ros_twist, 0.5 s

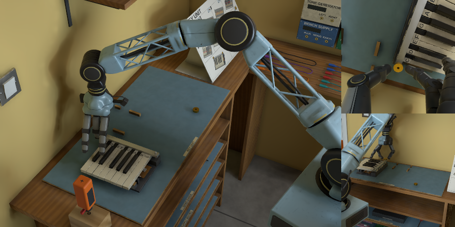R 833 285 93, 0 0 -100, -51 86 0, 33, tips 0 -28 175, 30 110 168, 0 28 178, -30 110 169. Camera -124 1021 1223, 49 -57 -67, -76 -65 0

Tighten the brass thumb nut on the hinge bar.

twist: {linear: {x: 0.000, y: 0.002, z: -0.002}, angular: {x: 0.00, y: 0.00, z: 1.61}}
gripper: {position: 0.035}
thumb: {thumb_x: 0.000, thumb_y: 0.000, thumb_z: 0.000}
index: {index_x: 0.000, index_y: 0.020, index_z: -0.015}
middle: {middle_x: 0.000, middle_y: 0.000, middle_z: 0.000}
ring: {ring_x: 0.000, ring_y: 0.021, ring_z: -0.017}
